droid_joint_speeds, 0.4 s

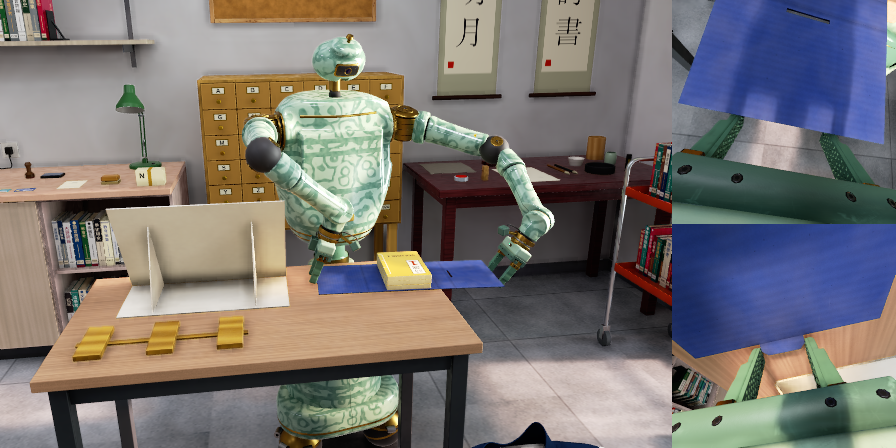R joints 98 16 -134 116 -122 82 3, 306 -161 16, -10 -35 -93, 96 -27 0, 49. L joints 79 53 -116 60 -61 76 -143, 451 370 -13, -16 -55 -82, -96 27 1, 91. Torso joints 350. Base. Camera 1808 -616 672, -90 32 -30, 34 94 -1

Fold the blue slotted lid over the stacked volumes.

[-0.08, -0.58, -0.12, -0.57, 0.40, 0.55, -0.40, 0.57, -0.01, -0.01, 0.00, -0.01, 0.00, 0.00, -0.01, 0.17, 0.002, 0.000, 0.000, 0.000]
